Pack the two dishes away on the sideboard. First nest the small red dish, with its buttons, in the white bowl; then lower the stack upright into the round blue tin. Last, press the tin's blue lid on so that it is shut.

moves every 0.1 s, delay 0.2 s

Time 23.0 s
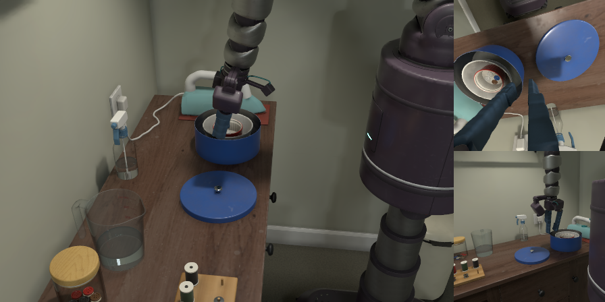C534 R492668520479598507484503401032e517533508

R502509453497500491500
R501512459497500492500
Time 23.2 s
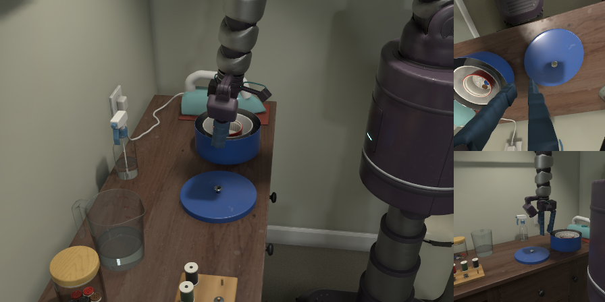C534 R491669509486599505484503401032e515533505

R501514465498500494500
R500511476499500497500
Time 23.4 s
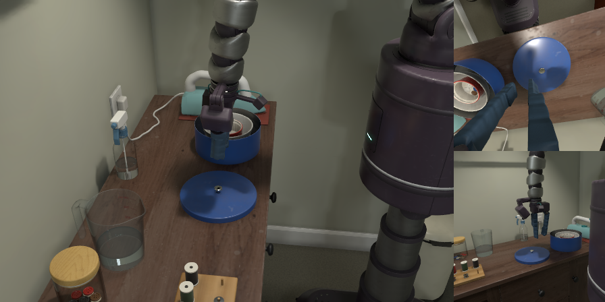C534 R492671499493600504484502401032e513535502

R502508483499500498500
R500503492
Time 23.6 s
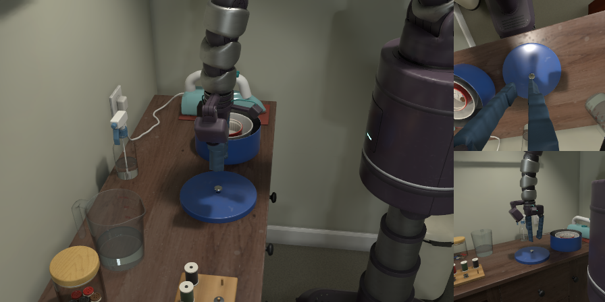C534 R491675491498600502484502401032e510540498

hold
hold
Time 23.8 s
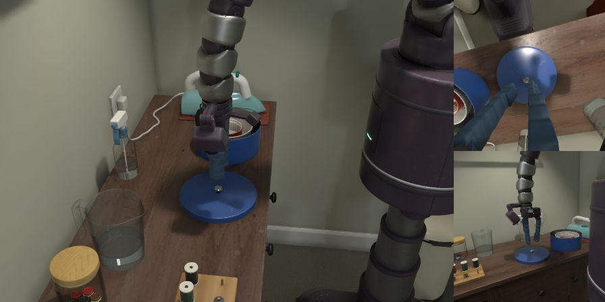C534 R492677487501600501484502401032e510542496

hold
hold
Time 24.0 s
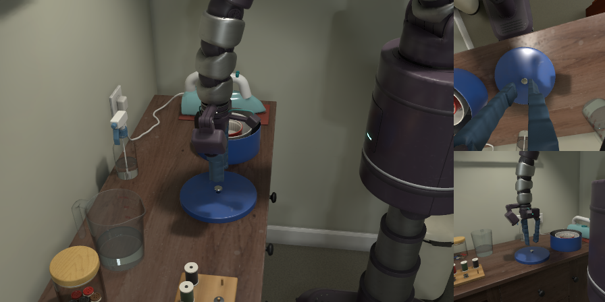C534 R492677486501600501484501401032e510543495

hold
R500498501
hold
R500498500
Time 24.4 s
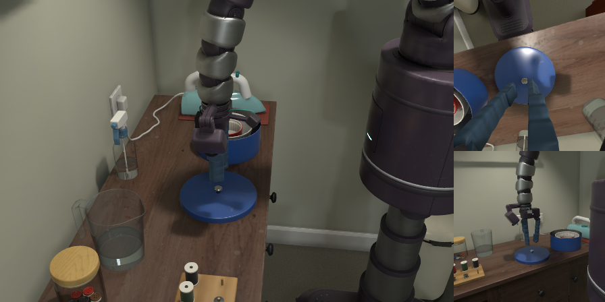C534 R492677486500600501484501401032e510542495

hold
hold
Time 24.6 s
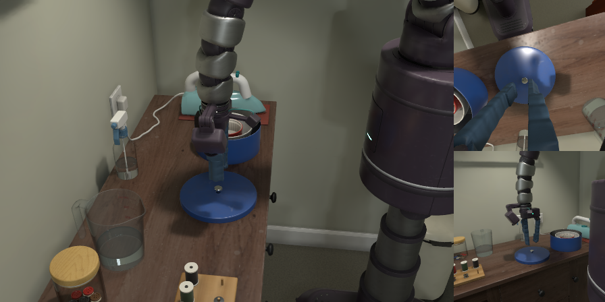C534 R492677486500600501484501401032e510542495

R501506501
R501514501
R501520500
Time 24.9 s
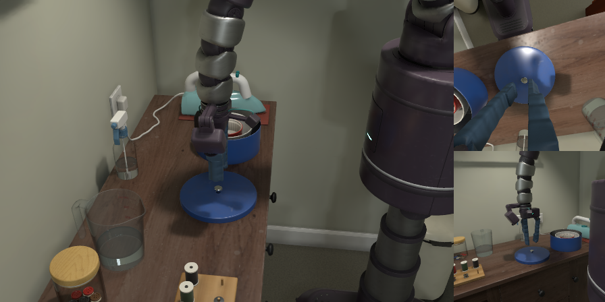C534 R491677486500600501484501401032e510542495

R502521500
R503518501
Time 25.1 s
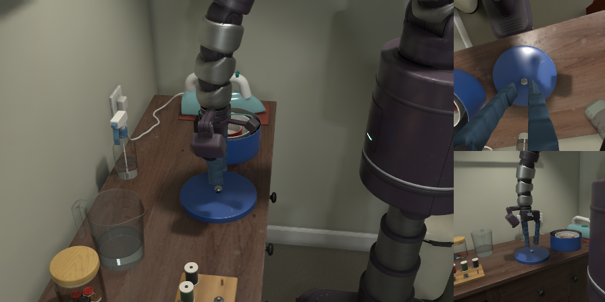C534 R491681487500600501484501401032e509545495

R502512501
R501509502
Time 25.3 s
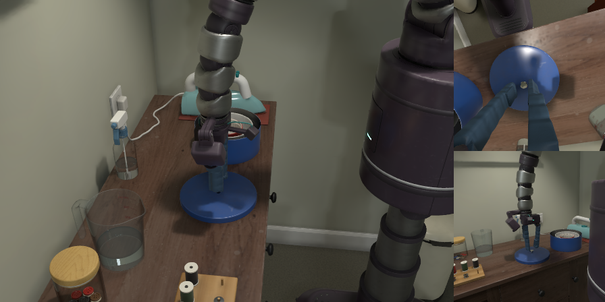C534 R492687487501600501484501401032e508550494

R502508503
R502504502
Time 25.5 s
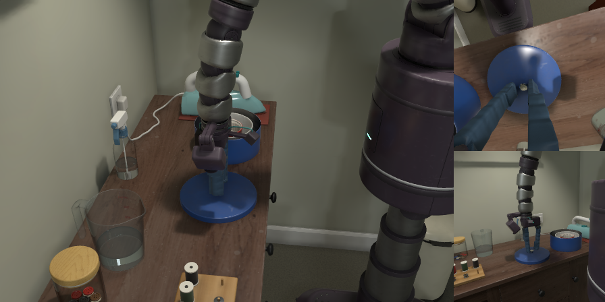C534 R492689487500600501484501401032e507553494

R501500501
hold
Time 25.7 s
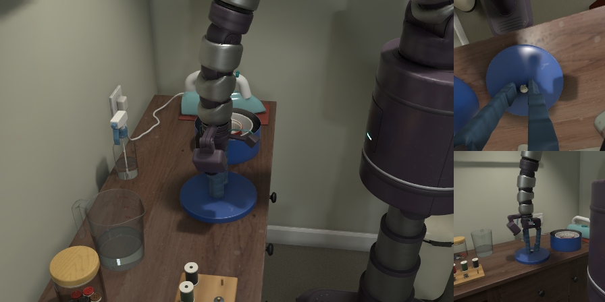C534 R492691487500600501484501401032e507555494

hold
R501499501500500500468
hold
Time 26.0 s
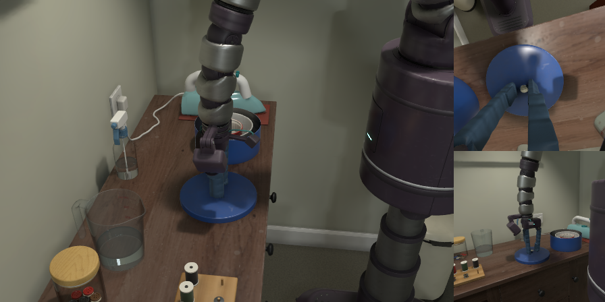C534 R492691487500600501484501401032e507555494

hold
hold
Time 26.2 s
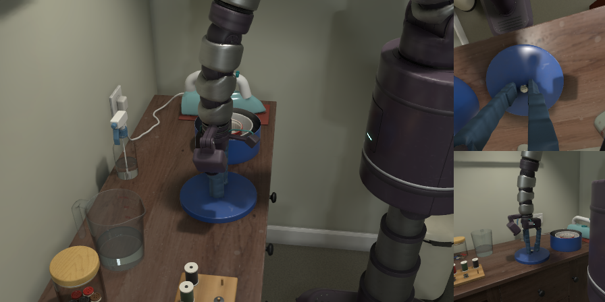C534 R492691487500600501484501401026e507555494

hold
hold
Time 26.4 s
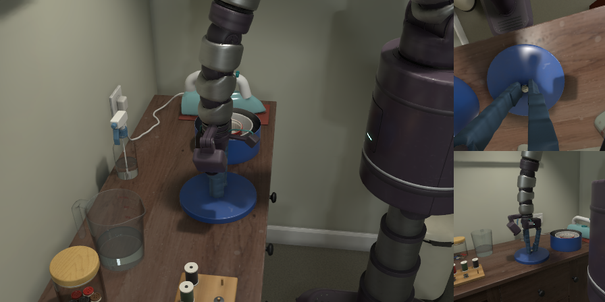C534 R492691487500600501484501401019e507555494

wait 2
R501491500
R501481500
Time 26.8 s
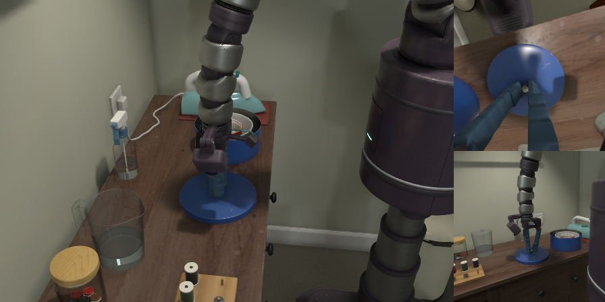C534 R492691487500600501484501401018e507555494

R502472504
R502466507
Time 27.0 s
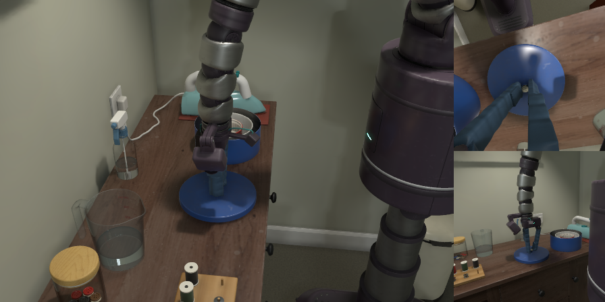C534 R491689487500600501484501401018e507554494

R502460512
R502457517
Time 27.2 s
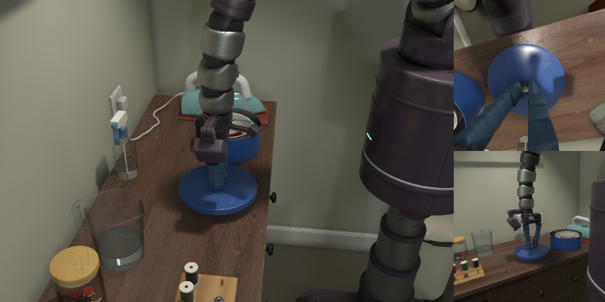C534 R492683488499600502484501401018e508549495

R501458524
R503464531500500498500
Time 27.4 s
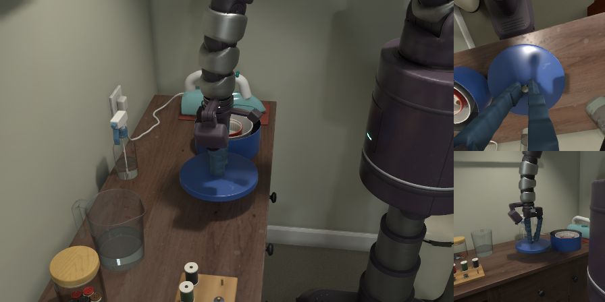C534 R492674492499600501484501401018e510541498

R504475539
R504485545
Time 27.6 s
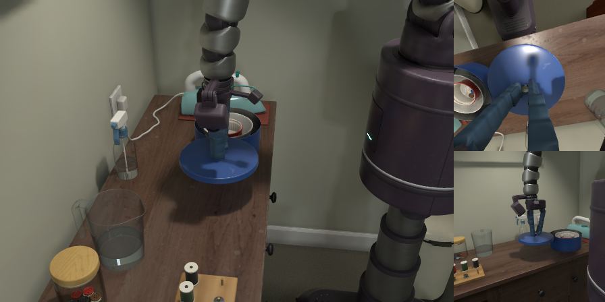C534 R492665497499600501484501401018e513533505

R504494548
R505499549
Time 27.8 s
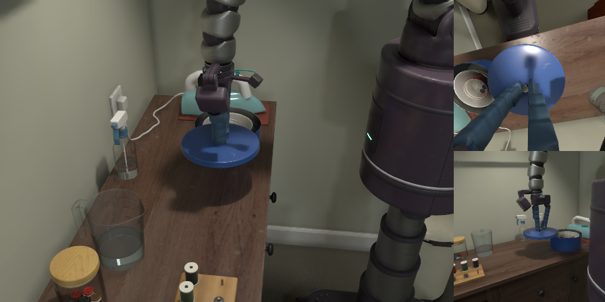C534 R493661507500600501484501401018e516529513

R504503544
R503505538502500500500
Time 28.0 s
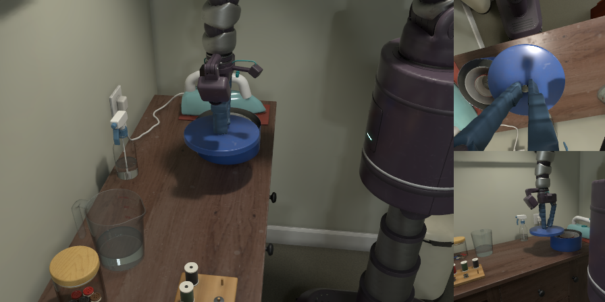C534 R493660517501600500484501401018e518528523

R502505528
R501503518
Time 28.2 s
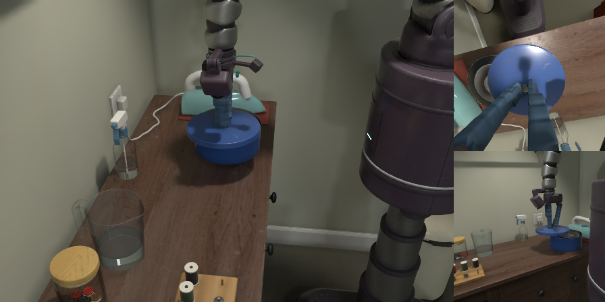C534 R494662527501600500484501401018e520530531

R500501509
hold
